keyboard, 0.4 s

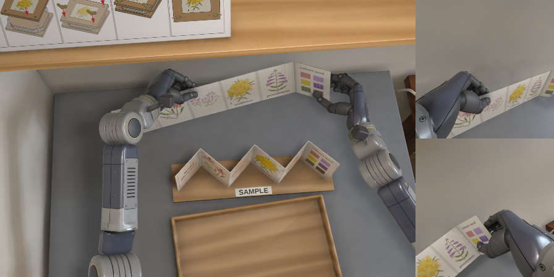R 268 1062 522, -71 41 57, 54 -22 82, 25, tips 15 27 124, 21 67 125, 4 67 125, -12 67 121, -28 69 109. L -35 1076 518, 70 70 14, 15 6 -99, 0, tips 16 -42 123, 21 -53 126, 3 -51 124, -12 -48 121, -28 -50 110. Base. Camera 1229, 0 94 35, 100 0 0

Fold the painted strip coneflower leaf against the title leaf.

R> a1 f8 w1 k7 q1 l12 L> d3 f6 w3 i3 e1 j4
